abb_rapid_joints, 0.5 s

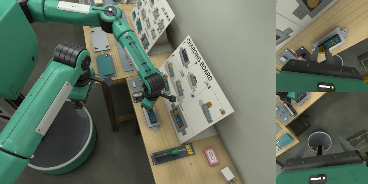R joints 109 41 -87 115 -71 97 -104, 480 -145 296, 0 0 -100, 0 -100 0, 110. L joints 86 6 -100 60 92 -80 -149, 700 -9 42, -1 1 -100, -39 -92 -1, 24. Torso joints 593. Base. Camera 689 -462 876, -6 54 -84, 99 13 2
T_ROB_R: MoveAbsJ [108.6,40.6,-87.4,115.4,-70.9,97.0,-103.7], vmax, fine, tool0;
T_ROB_R: g_MoveTo 110.0;
T_ROB_L: MoveAbsJ [86.1,6.0,-99.8,59.9,91.8,-80.0,-148.7], vmax, fine, tool0;
T_ROB_L: g_MoveTo 24.2;
Set_torso [592.7];
Set_base [0.0,0.0,0.0];

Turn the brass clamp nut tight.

T_ROB_R: MoveAbsJ [108.6,40.7,-87.4,115.5,-71.0,97.0,-103.7], vmax, fine, tool0;
T_ROB_L: MoveAbsJ [86.1,6.1,-99.8,59.9,91.9,-79.8,-142.6], vmax, fine, tool0;
T_ROB_L: g_MoveTo 39.2;
Set_base [0.2,-0.1,0.0];
